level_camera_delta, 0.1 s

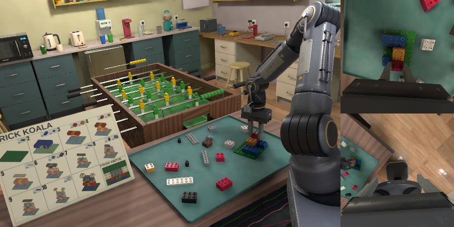R 643 262 868, 0 100 0, 96 0 -28, 110. L 300 583 998, 0 100 0, -73 0 68, 30. Base. Camera 642, -4 41 91, 100 10 0

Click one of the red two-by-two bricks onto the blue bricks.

R500500500500500500500 L500503500500500500470 B500500500
